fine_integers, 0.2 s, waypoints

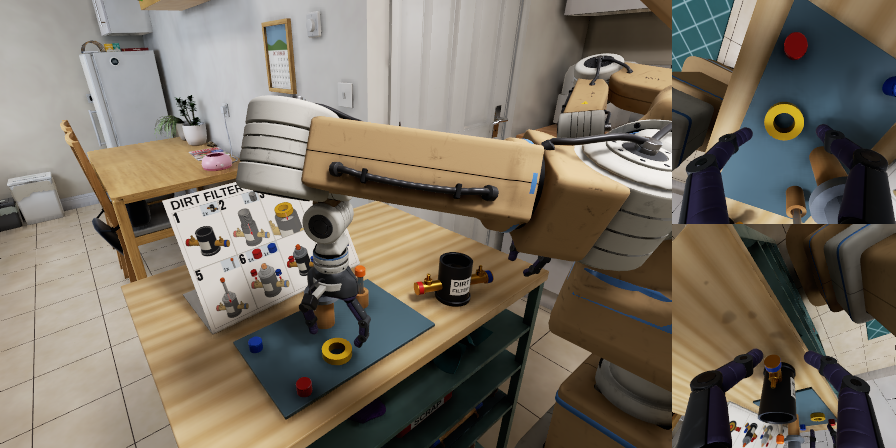R 299 -100 904, 18 29 -94, -85 52 0, 47, tips 0 -32 146, 0 31 147. L 393 350 882, 0 0 -100, 87 49 0, 74, tips 0 46 146, 0 -45 146. Base. Camera -60 650 1362, 75 -51 -43, -58 -81 -4
29923,-9991,90357,-13844,24626,2454,4733,0,-3250,14586,0,3143,14692,39348,35032,88210,-15801,-27144,22,7410,0,4577,14619,0,-4494,14631,0,0,0

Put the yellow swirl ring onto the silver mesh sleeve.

29921,-9990,90358,-13850,24617,2444,4692,0,-3296,14582,0,3169,14688,39357,34999,88221,-15711,-27221,46,7441,0,4567,14619,0,-4530,14632,21,-8,-5
